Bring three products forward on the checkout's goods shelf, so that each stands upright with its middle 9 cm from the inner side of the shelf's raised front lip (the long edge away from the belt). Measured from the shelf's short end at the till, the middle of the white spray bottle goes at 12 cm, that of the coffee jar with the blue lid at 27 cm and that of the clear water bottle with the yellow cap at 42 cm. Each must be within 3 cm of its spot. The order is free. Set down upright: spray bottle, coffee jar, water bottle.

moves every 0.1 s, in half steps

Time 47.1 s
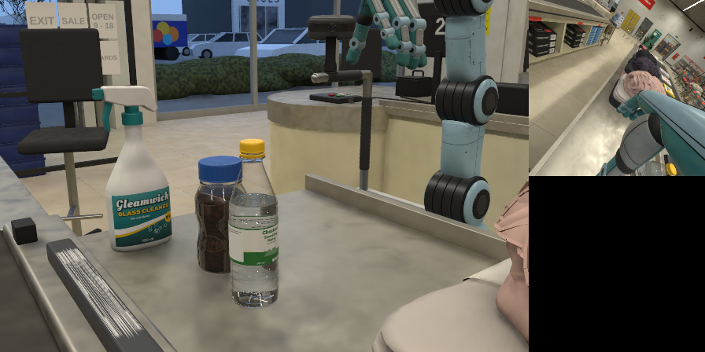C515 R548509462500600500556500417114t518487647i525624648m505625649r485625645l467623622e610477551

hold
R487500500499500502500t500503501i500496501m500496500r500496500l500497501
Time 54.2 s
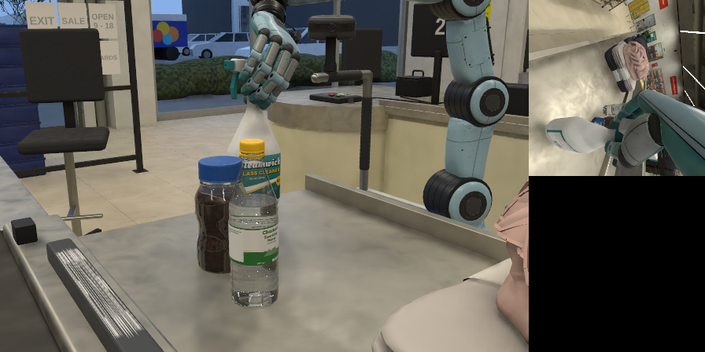C515 R500527488454583470555500416021t519536647i525575650m505573649r485567645l468570630e609478555

R620506573
R614512570
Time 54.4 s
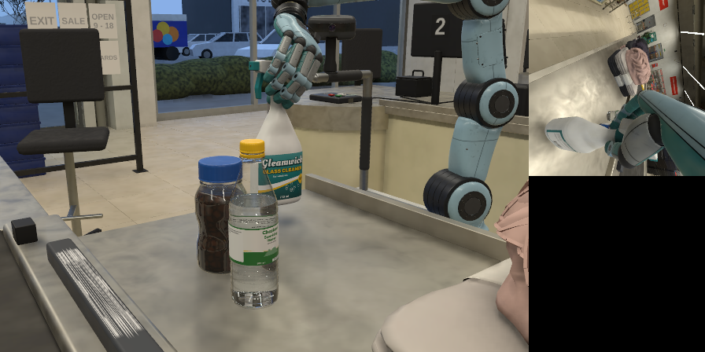C515 R510528495454583470555500416021t519536647i525575650m505573649r485567645l468570630e620478558

R594522558
R570530543
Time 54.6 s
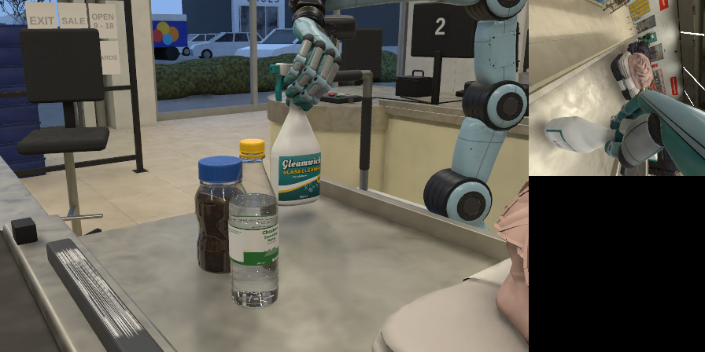C515 R519530500453583470555500416021t519536647i525575650m505573649r485567645l468570630e631479560

R539532525
R517526511
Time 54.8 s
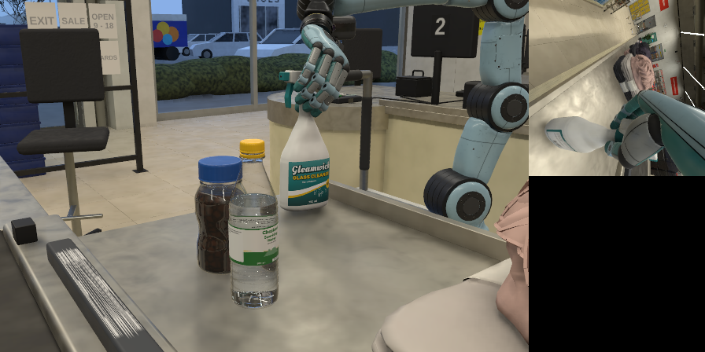C515 R522533501454583470555500416021t519536647i525575650m505573649r485567645l468570630e635480560

hold
R502504501
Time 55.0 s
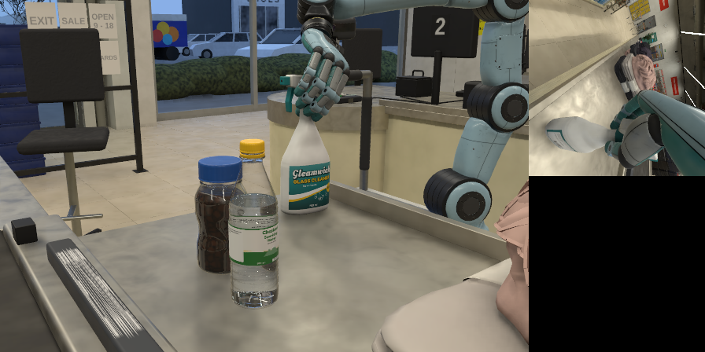C515 R522535502454584470555500416021t519536647i525575650m505573649r485567645l468570630e635480560

hold
hold
Rt498527490
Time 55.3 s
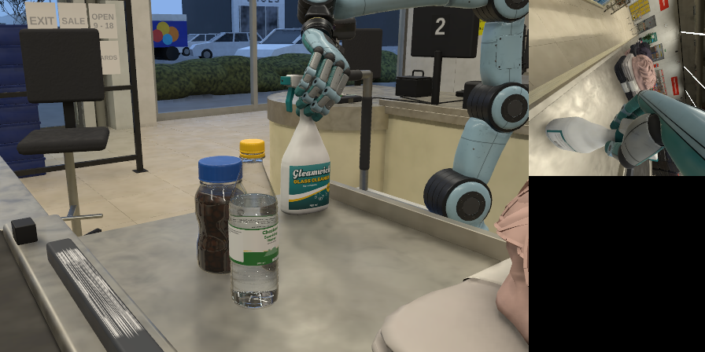C515 R522535502454584470555500416021t519536647i525575650m505573649r485567645l468570630e635480560

R500500500t498521494i500486496m500493498
Rt499507498i500495499m500498499l500499500
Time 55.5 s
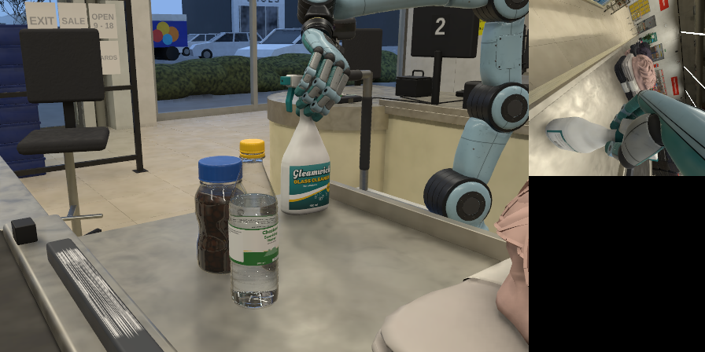C515 R522535502454584470555500416021t519535648i525575650m505573650r485567645l468570630e635480560

R500498500t501500500i500501500m501500500l500501500
Rt501500500m500501500r500501500
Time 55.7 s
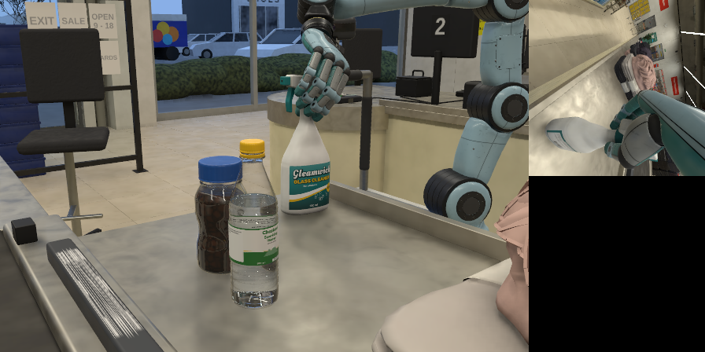C515 R522535502454584470555500416024t520534648i525577650m505574650r485567645l468571630e635480560

Rt500500499i500501500r500502500l500502500
Rt500500499i500501500m500501500
Rt500498499i500503499m500503499r500504500l500503500
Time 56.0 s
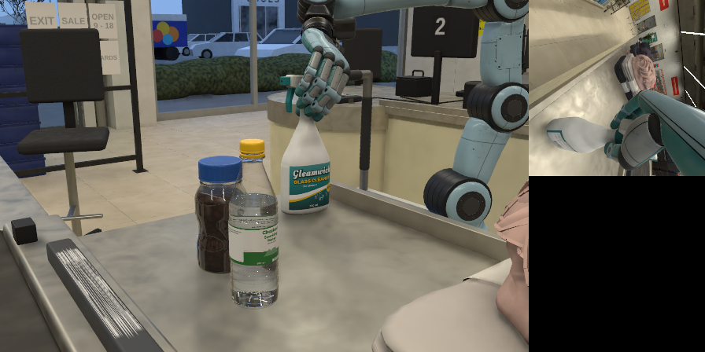C515 R522535502454584470555500416026t520533647i525578650m505575650r485569645l468572630e635480560

Rt499494500i499506499m500508499r500509500l500508500
Rt499491501i500508500m500512499r500514500l500511500
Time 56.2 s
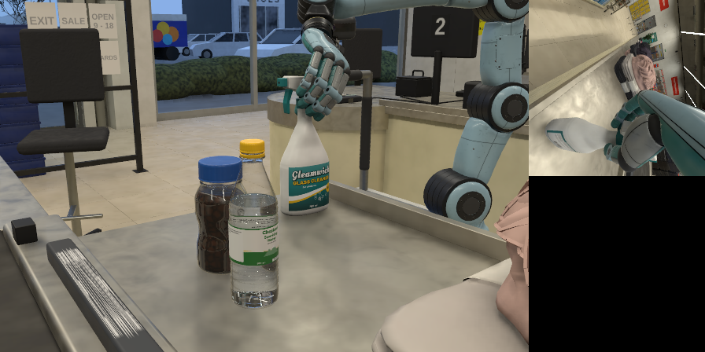C515 R522535502454584470555500416030t519531647i525580649m505579649r485572645l468575630e635480560

R499490502t499490501i500509500m500515499l500513500
R499468502t499490501i500509500m500514499r500513500l500515500
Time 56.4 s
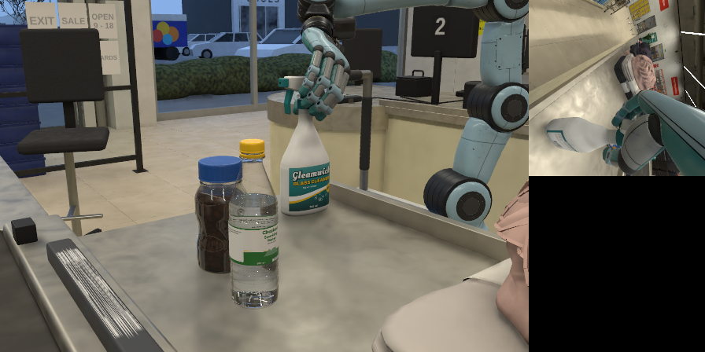C515 R522534502454584470555500416044t518525648i525586649m505588649r485582645l468584630e635480560

R500440500t499490500i500510500r500514500l500515500
R499408497t500489500i500511500m500507501r500515500l500513500
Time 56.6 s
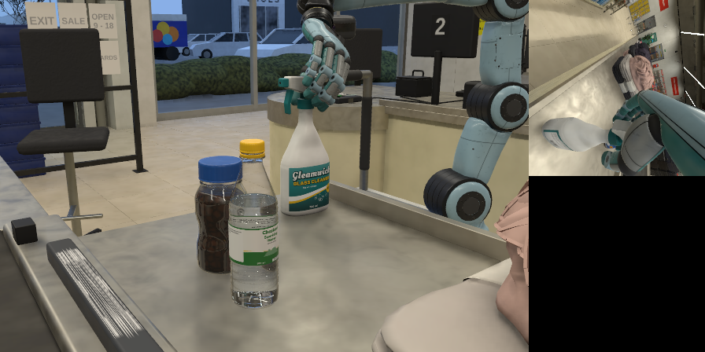C515 R522530502454584470555500416058t518519648i525592649m505596648r485590645l468594630e636480560

R496390487500504500500t500489500i500511500m500507501r500514500l500512500
R490388459499512502500t500488500i500511500m500509501r500512500l500510499
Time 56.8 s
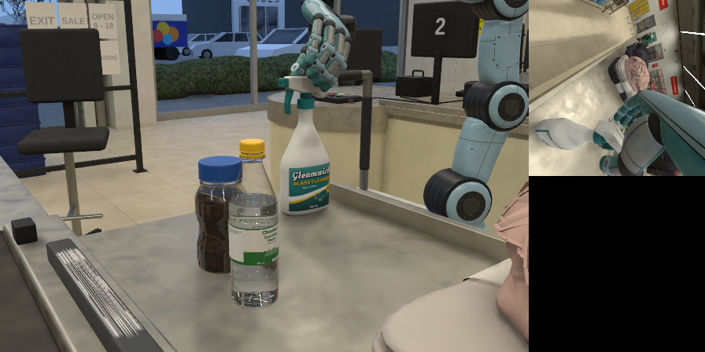C515 R522518501454584471554500416074t518510648i525601649m505601649r485601645l467605630e635479560

R484408426498522504500t500489500i500511500m500510500r500511500l500509498
R478440394497532505500t500489500i500511500m500511500r500511500l500509497
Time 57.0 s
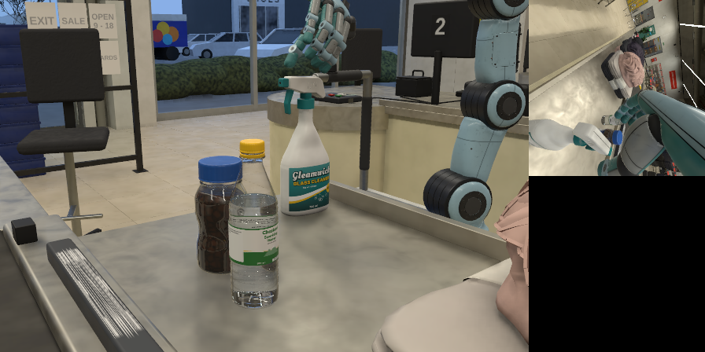C515 R520510494451583474547501412088t518503648i525608649m505608649r485609645l468609629e634478561

R474470376496538507500t500491500i500509500m500509500r500510500l499508497
R470494365496542507500
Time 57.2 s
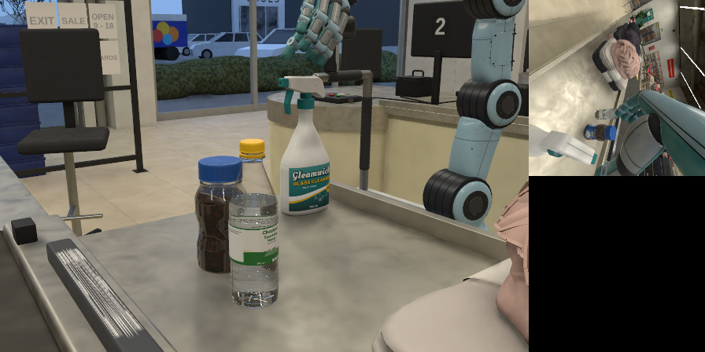C515 R517508483447583481536501407100t518497648i525615649m505614650r485615645l467615626e632478563

R471510364495542509500
R471520364495542509500
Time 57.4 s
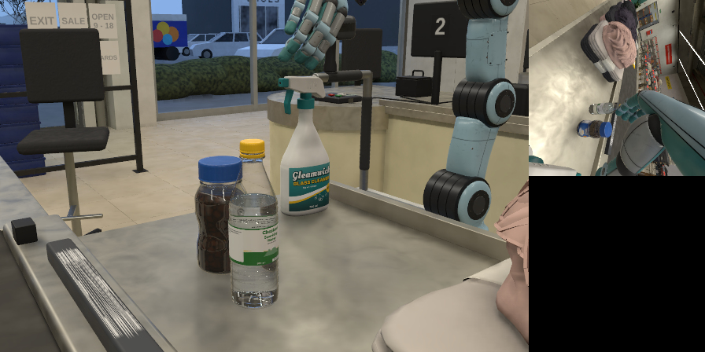C515 R515508474444582486526502404102t518495648i525616649m505615649r485616645l467616626e628478563

R471528364494540511500
R470532363494540511500
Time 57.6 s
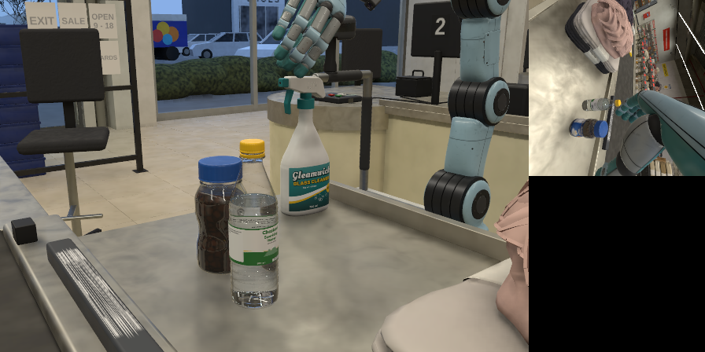C515 R511511460441580495510502401102t518495648i525616649m505615649r485617645l467616626e623477561

R472532362496538512500
R471532361497538510500
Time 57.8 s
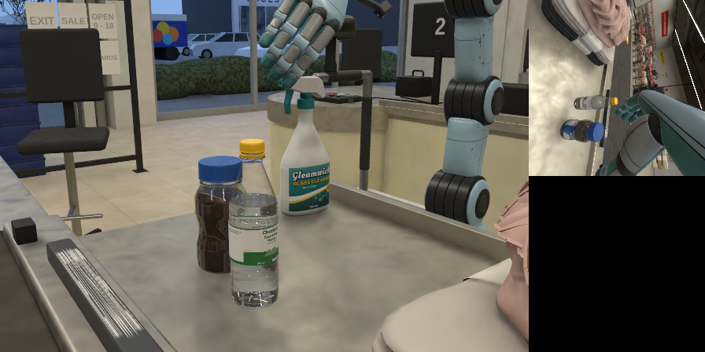C515 R509513452439579500501501400102t518495648i525616649m505615649r485617645l467616626e618477557

R471532361497538510500
R469532360497540510500
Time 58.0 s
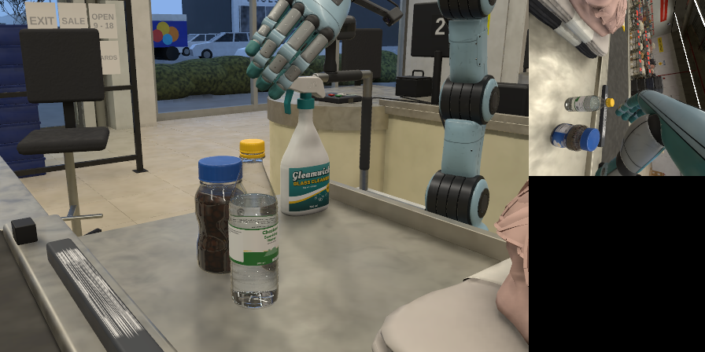C515 R506516440438578508489501401102t518495648i525616649m505615649r485617645l467616626e611478549

R470532363499540511500
R469532365502540510500
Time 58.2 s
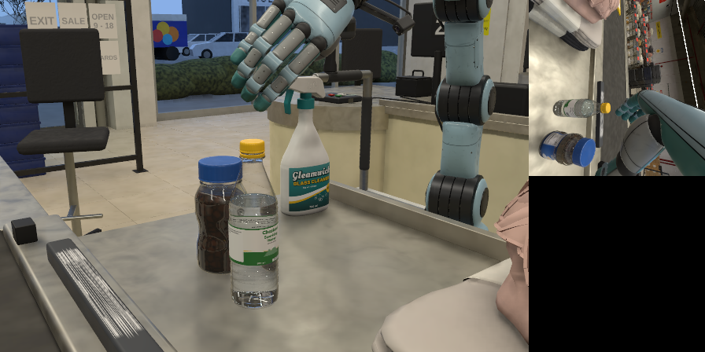C515 R503519426438576518474501404102t518495648i525616649m505615649r485617645l467616626e605480539

R470530374502536510500
R475526395501530507500
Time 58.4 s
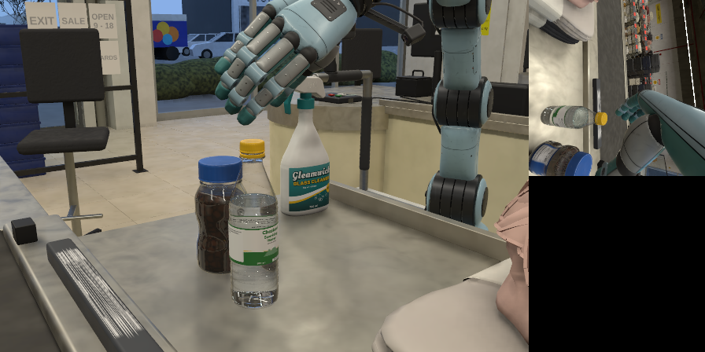C515 R500521415439575525463501407102t518495648i525616649m505615649r485617645l467616626e600483526

R482520426501522507500
R490512459
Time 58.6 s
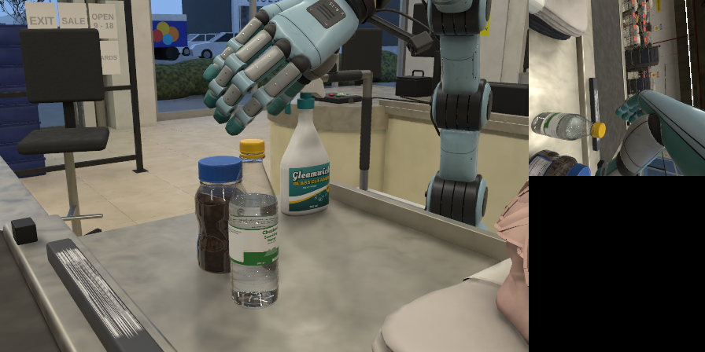C515 R498523409439574529457500410102t518495648i525616649m505615649r485617645l467616626e596487517

hold
hold
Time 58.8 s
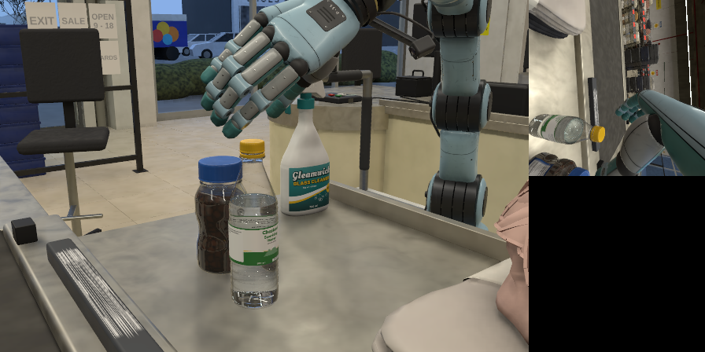C515 R498523408439573530456500410102t518495648i525616649m505615649r485617645l467616626e595488515

hold
hold
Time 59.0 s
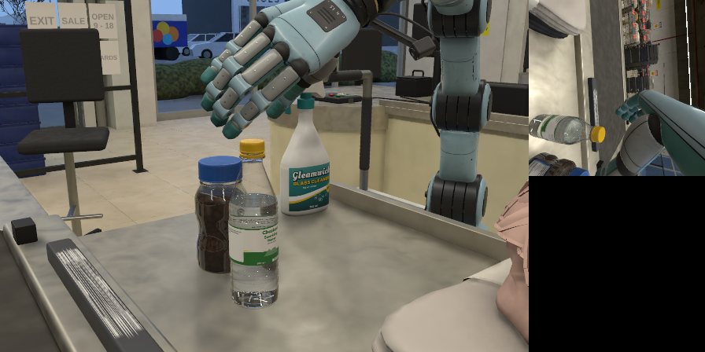C515 R498523408439573530456500410102t518495648i525616649m505615649r485617645l467616626e595488515

R499524502t500502500i500498500m500498500r500498500l500499500
R499552502t500504500i500496500m500496500r500496500l501498501
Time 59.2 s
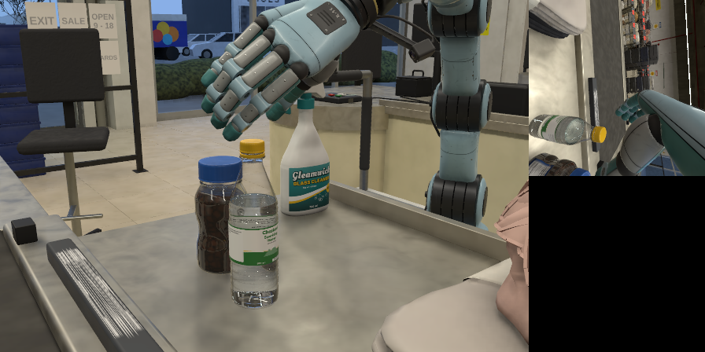C515 R498524408439573530456500410101t518496648i525615649m505615649r485616645l467616626e595488515

R499586502t500504500i500496500l500499500
R500606500t500504500i500496500m500496500r500496500l500499501
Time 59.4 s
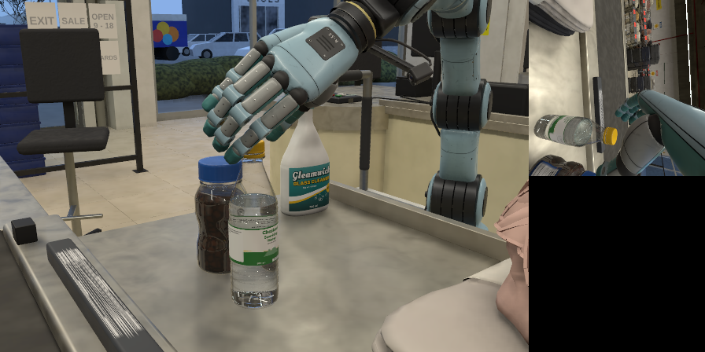C515 R498533408439573530456500410094t518500648i525611649m505612649r485613645l467614627e596488515

R500618500t500504500i500496500m500495500r500496500l500498501e498502495
R500620500t500504500i500496500r500496500l500497501
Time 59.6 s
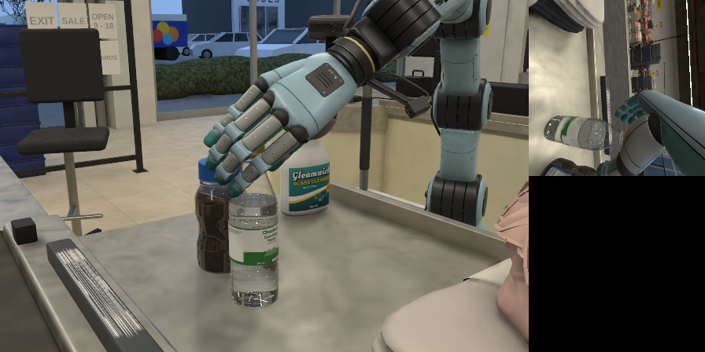C515 R498544408439573530456500410089t518502648i525609649m505608649r485610645l467613627e595488515

R502600501t500504500i500496500m500495500r500496500
R502576501t500504500i500496500m500495500r500496500
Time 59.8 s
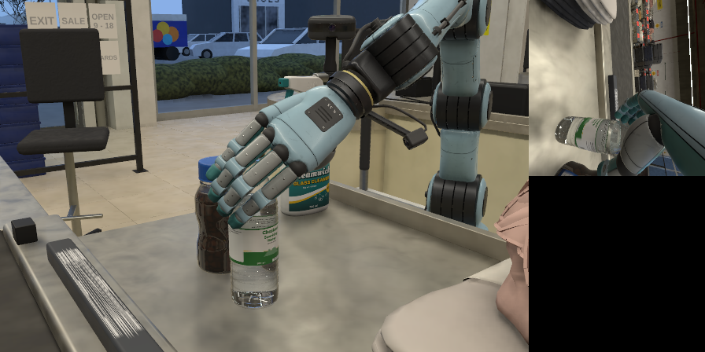C515 R498553408439573530456500410084t518504648i525606649m505606649r485608645l467610628e595489514

R502542501t500504500i500496500m500495500r500496500l500497501
Rt500504500i500496500m500495500r500496500l500494502
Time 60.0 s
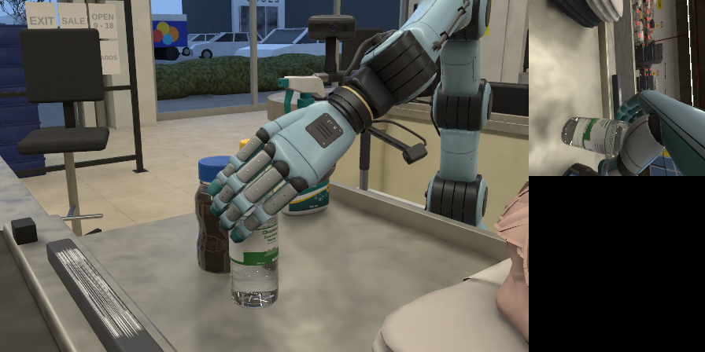C515 R498556408438573530456500410079t518507648i525604649m505602649r485605645l467609629e595489514

Rt500504500i500496500m500495500r500495500l500491501
Rt500504500i500496500m500495500r500495500
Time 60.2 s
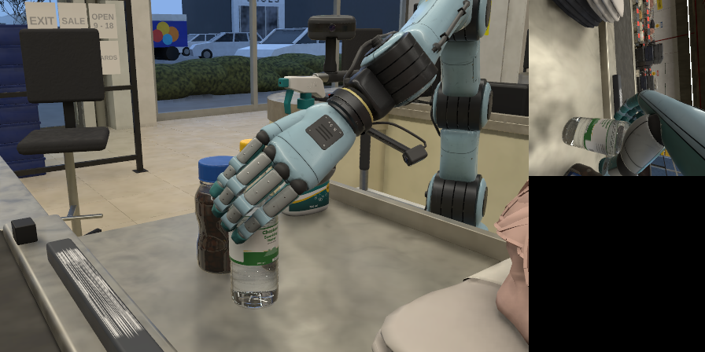C515 R498556408439573530457500410073t518509648i525601649m505599650r485602645l468602630e595490514

Rt500504500i500496500m500495500r500495500l500496500
Rt500504500i500496500m500495500r500495500l500495500
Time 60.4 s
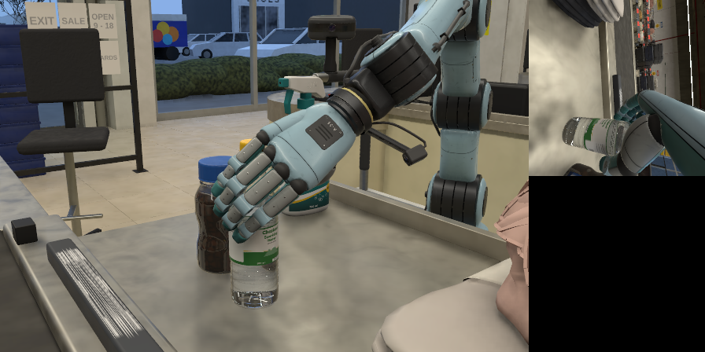C515 R498556408439573530457500410070t518511648i525599649m505597650r485600645l467600630e595490514

Rt500504500i500495500m500494500r500495500l500494500
Rt500504500i500495500m500494500r500495500
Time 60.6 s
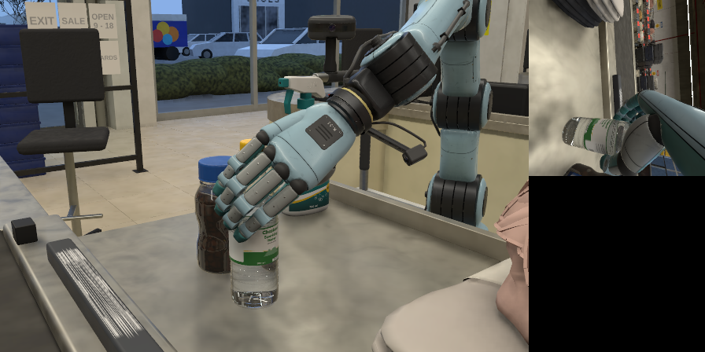C515 R498556408439573530457500410063t518514648i525596649m505593650r485596645l468595630e595490514

Rt500504500i500495500m500499500r500495500l500495500
Rt500504500i500495500r500495500l500495500
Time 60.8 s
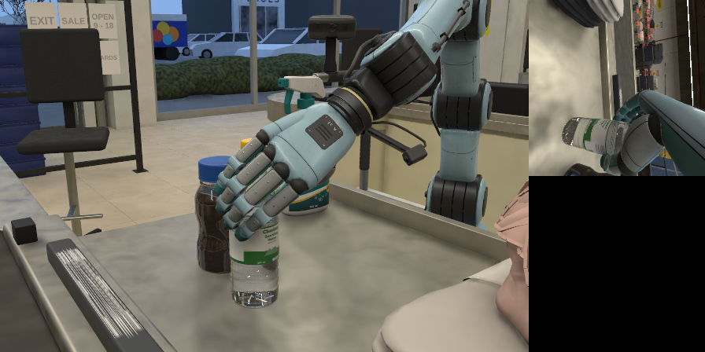C515 R498556408439573530457500410060t518515648i525594649m505592650r485594645l468594630e595490514

Rt500499500i500495500r500495500l500495500
Rt500509499i500495499m500494499r500495500
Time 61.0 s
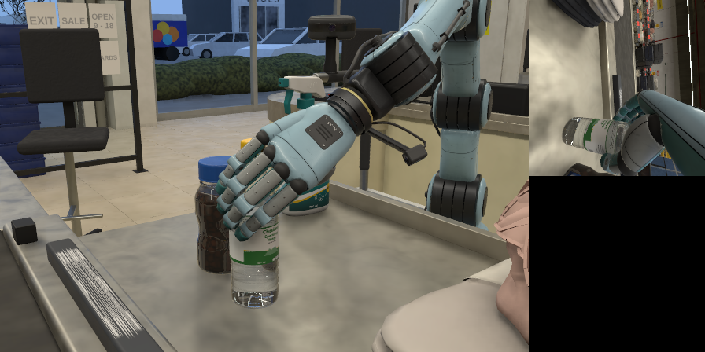C515 R498556408439573530457500410060t518515648i525592650m505593650r485590645l468589630e595490513

Rt501521497i500489498m500492498
Rt502531494i500485498m500490498
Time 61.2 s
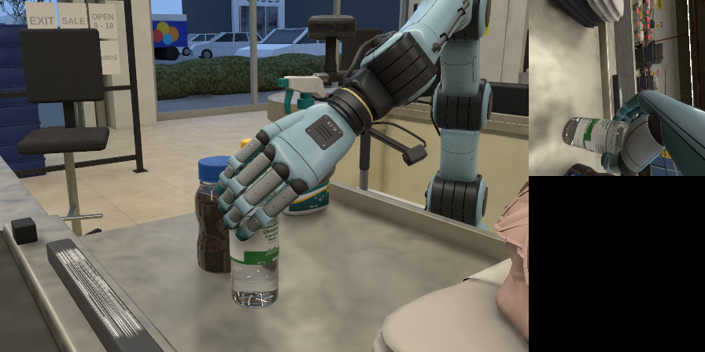C515 R498556408439573530456500410056t518518648i525592649m505591649r486587645l468589630e595490513

Ri500485497
R500500500t502530494i499482497m500488497r500497500l500498500
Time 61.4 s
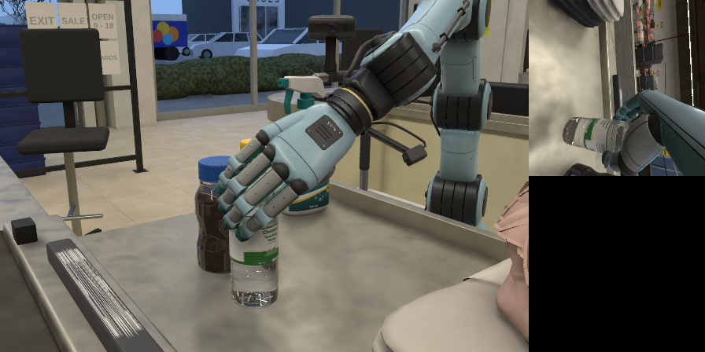C515 R498556408439573530456500410054t518520648i525592649m505592650r486587645l468589630e595490513

hold
R500498500l500498500
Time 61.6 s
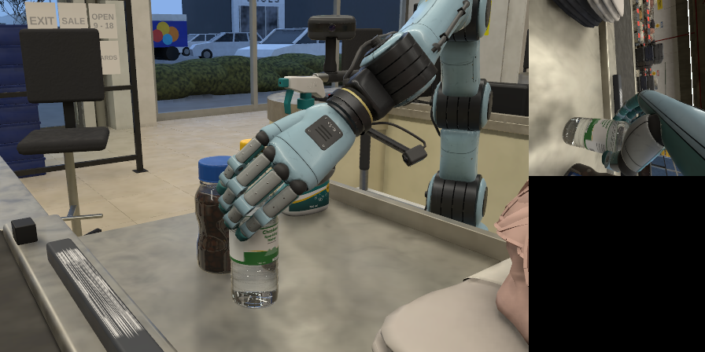C515 R498556408439573530456500410054t518520648i525591649m505591649r485585645l468587630e595490513

R500490500t503529494i500482497r500496499
R500480500
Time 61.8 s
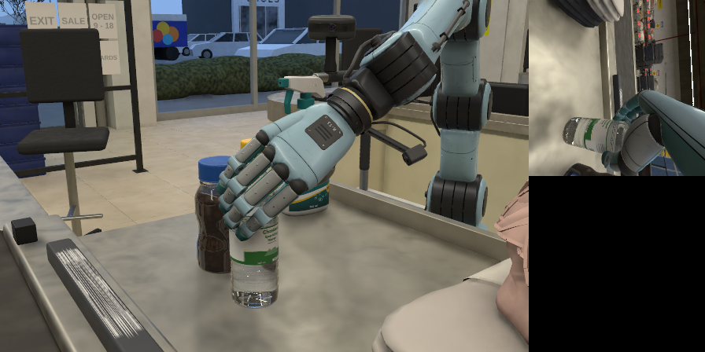C515 R498556408439573530456500410054t519519648i525591649m505591649r485584645l468587630e594490513

R500466500
R500458500
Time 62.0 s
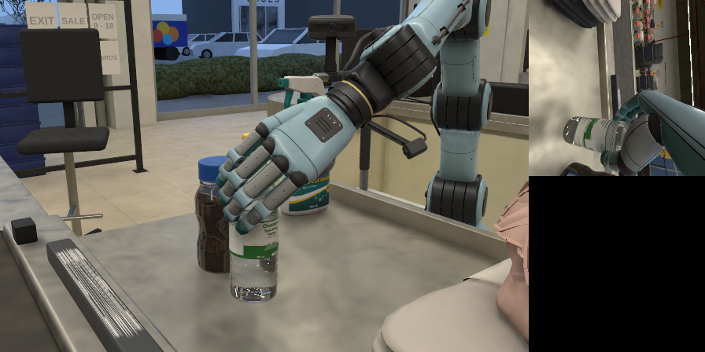C515 R498553408439573530456500410054t520519648i525591649m505590649r485583644l468587630e595489514

R502464501
hold
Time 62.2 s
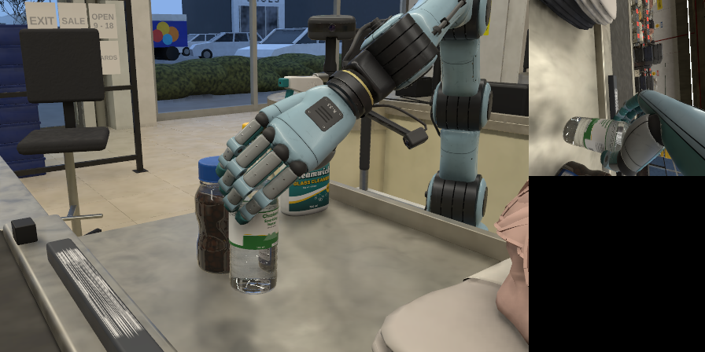C515 R498550408439573530457500410054t520519648i525591649m505590649r485583644l468587630e595489514

Rt500530494r500499500
hold
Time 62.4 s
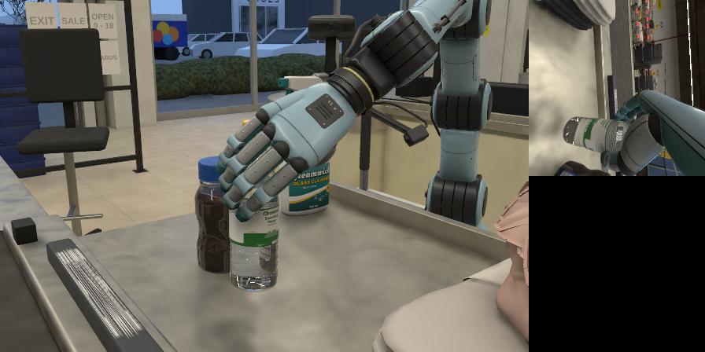C515 R498550408439573530457500410054t519519648i525591649m505590649r485583645l468587630e595489514

R500496500
hold
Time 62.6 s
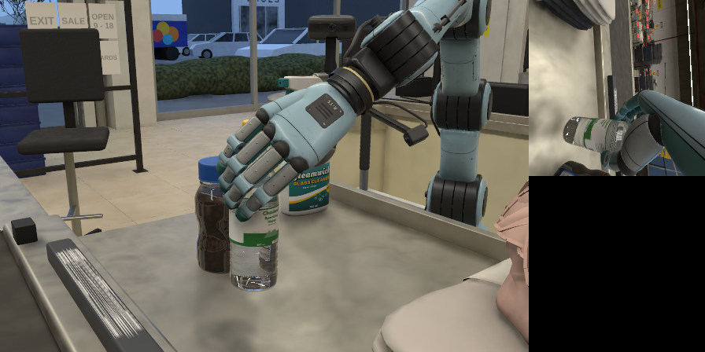C515 R498550408439573530457500410054t519519648i525591649m505590649r485583645l468587630e595489514

hold
R524496510t499530493
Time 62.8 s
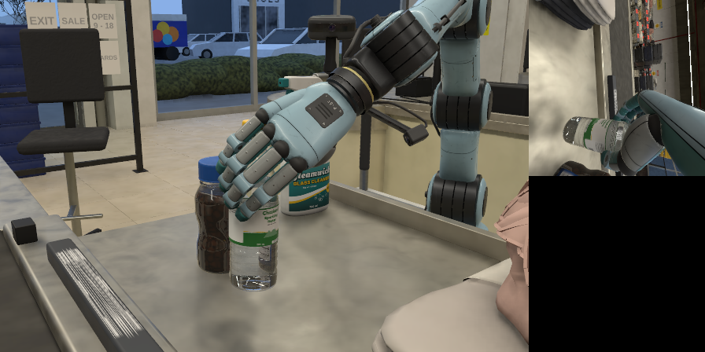C515 R498550408439573530456500410054t519519648i525591649m505590649r485583645l468587630e595489514

R551494524
R585490540
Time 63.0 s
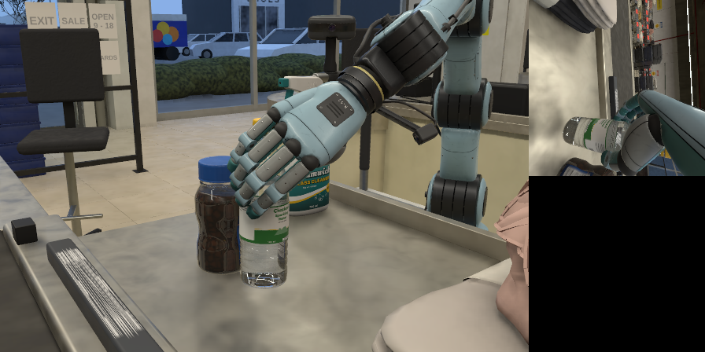C515 R503549410438573530456500410054t519519648i525591649m505590649r485583645l468587630e597488517

R605488550
R620490555
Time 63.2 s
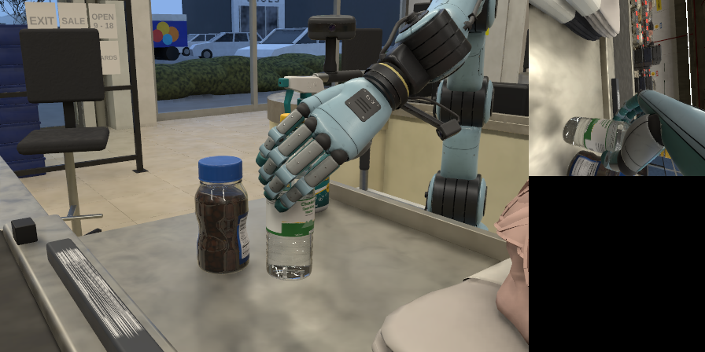C515 R513549415438573529457500410054t519519648i525591649m505590649r485583645l468587630e602485522

R625490558
R627494559
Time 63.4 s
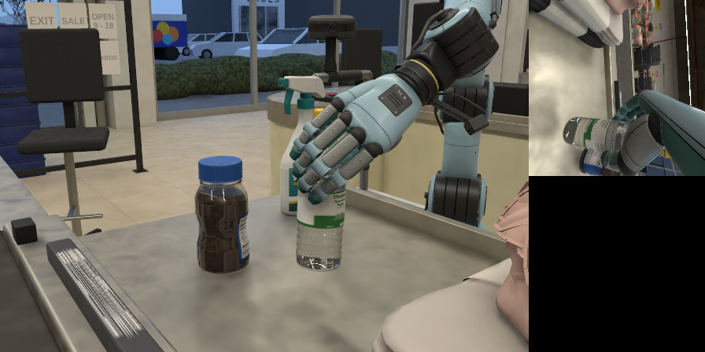C515 R524548420438573529457499410054t519519648i525591649m505590649r485583645l468587630e607483530

R627496559501502498500
R627500559
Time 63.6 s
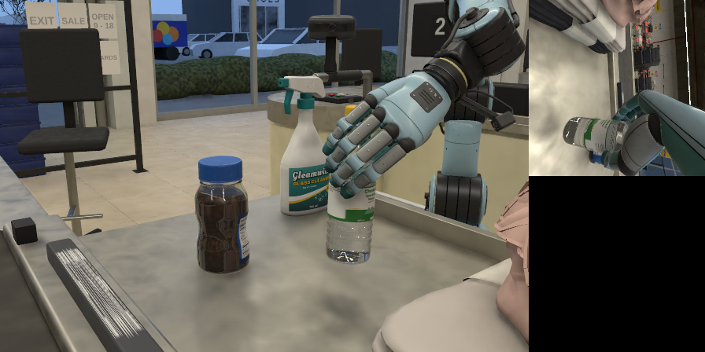C515 R532548423438573529457499410054t519519648i525591649m505590649r485583645l468587630e612481537

R629504560
R626510561
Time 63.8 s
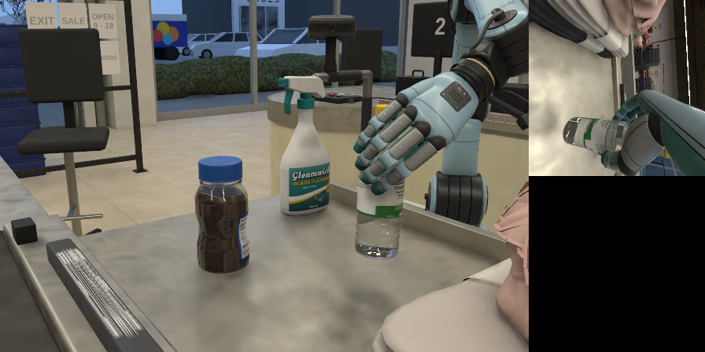C515 R546549430438573529456499410054t519519648i525591649m505590649r485583645l468587630e615480544

R619514557
R600526547
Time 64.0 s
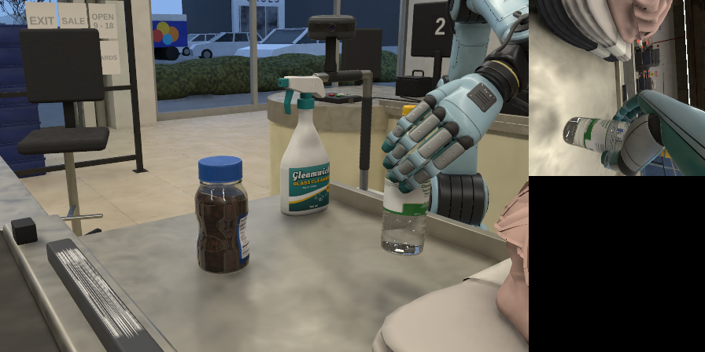C515 R557550435438573529457499410054t519519648i525591649m505590649r485583645l468587630e617480550

R573534533t499529494
R542536519
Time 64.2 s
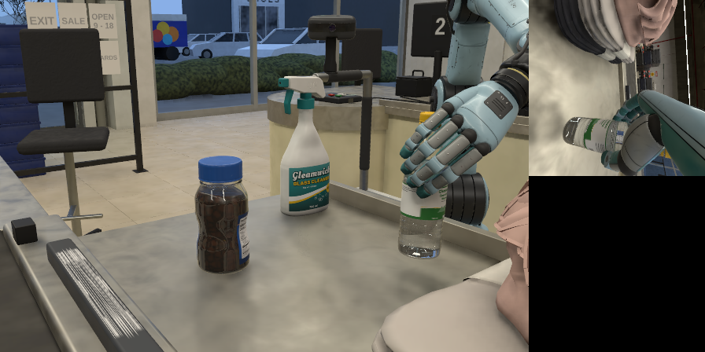C515 R562552437438573529457499410054t519519648i525591649m505590649r485583645l468587630e618480554

R518528509
R505516503
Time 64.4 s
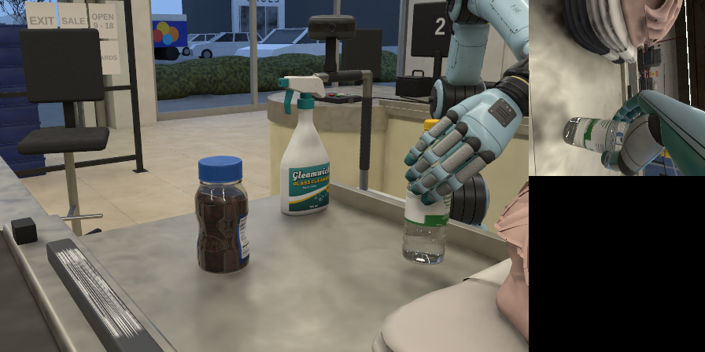C515 R564556438438573530456500410054t518519648i525591649m505590649r485583645l468587630e618480554

R503506499
hold
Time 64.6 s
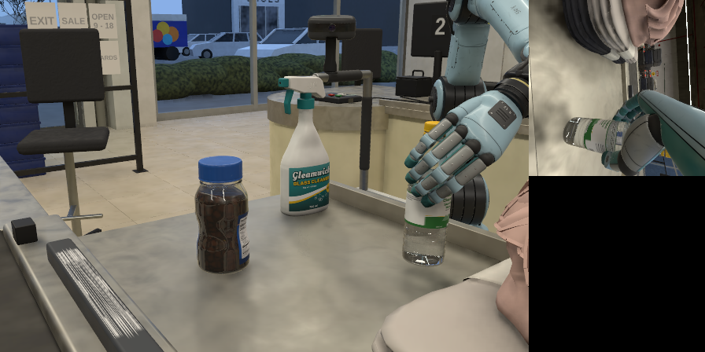C515 R564556438439573530456500410054t518519648i525591649m505590649r485584645l468587630e618480554

hold
hold
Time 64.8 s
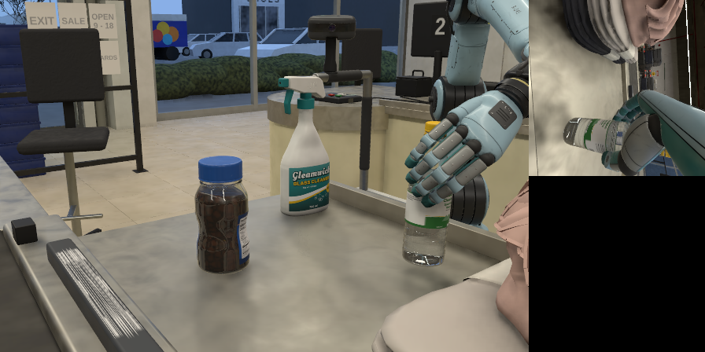C515 R564556438439573530456500410054t518519648i525591649m505590649r485584645l468587630e618480554

R499502502t499523496i499487498m500492498
R499500502t500508499i500496499m500497499r500499500
